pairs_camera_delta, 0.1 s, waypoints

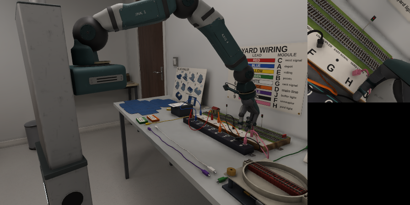R 393 109 837, -31 95 7, 90 27 34, 9, tips 15 30 124, 15 64 126, 6 44 74. Base. Camera 417, -4 -97 -24

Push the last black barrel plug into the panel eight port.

position x=-9 y=+30 z=+5 rotation rx=-0.1 ry=+0.2 rz=+0.7 thumb thumb_x=+0 thumb_y=+0 thumb_z=+0 index index_x=+0 index_y=+0 index_z=+0 middle middle_x=+0 middle_y=+0 middle_z=+0 | base forward=+0 left=+0 turn_left=-0.1
